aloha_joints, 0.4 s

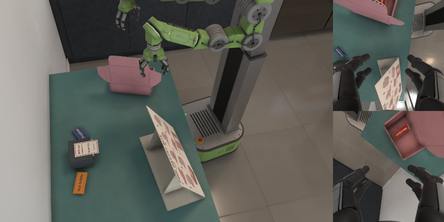R joints 8 -8 93 31 66 -155 28, 514 -268 334, 0 0 -100, 87 49 0, 86, tips 19 -51 147, 18 51 147, -18 51 147, -18 -51 146. L joints -8 -7 91 32 66 -155 62, 518 125 335, 0 1 -100, -98 22 0, 84, tips 19 50 147, 18 -50 147, -18 -49 147, -18 50 147. Torso joints 828. Base. Camera 914 1103 1428, -26 -54 -80, -92 39 4
[-0.148, -0.116, 1.584, 0.552, 1.153, -2.707, 1.082, 0.67, 0.019, 0.050, 0.147, 0.018, -0.050, 0.147, -0.018, -0.049, 0.147, -0.018, 0.050, 0.147, 0.140, -0.143, 1.621, 0.540, 1.144, -2.701, 0.490, 0.68, 0.019, -0.051, 0.147, 0.018, 0.051, 0.147, -0.018, 0.051, 0.147, -0.018, -0.051, 0.146, 0.828, 0.000, 0.000, 0.000]

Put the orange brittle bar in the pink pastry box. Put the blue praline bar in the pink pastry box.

[-0.162, -0.119, 1.592, 0.547, 1.149, -2.709, 1.095, 0.67, 0.019, 0.050, 0.147, 0.018, -0.050, 0.147, -0.018, -0.050, 0.147, -0.018, 0.050, 0.147, 0.154, -0.147, 1.620, 0.546, 1.149, -2.702, 0.478, 0.68, 0.019, -0.051, 0.147, 0.018, 0.051, 0.147, -0.018, 0.051, 0.147, -0.018, -0.051, 0.146, 0.828, 0.034, 0.096, -0.055]
